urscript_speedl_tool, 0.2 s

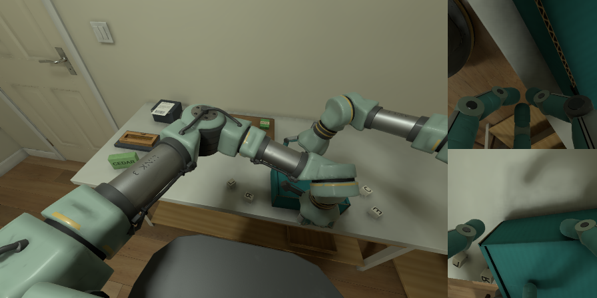R 247 485 423, -30 95 6, 56 22 -80, 96, tips 0 -53 147, 46 27 147, -48 39 146. L 257 519 230, 20 97 10, 17 -14 98, 8, tips 0 13 147, 10 -6 147, -10 -6 147. Base. Camera 1372, 0 70 71, 100 0 0

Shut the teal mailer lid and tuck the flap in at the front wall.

speedl(in_tool([-0.004, 0.007, 0.026, -0.35, 0.33, -0.10]), a=5) # right
rq_move(88) # right
set_thumb([0.000, 0.000, 0.000]) # right
set_index([0.000, 0.000, 0.000]) # right
set_middle([0.009, -0.022, 0.000]) # right
speedl(in_tool([0.002, -0.015, 0.011, 0.00, 0.00, 0.00]), a=5) # left
rq_move(242) # left
set_thumb([0.000, 0.000, 0.000]) # left
set_index([0.000, 0.000, 0.000]) # left
set_middle([0.000, 0.000, 0.000]) # left
set_base([0.000, 0.000, 0.00])
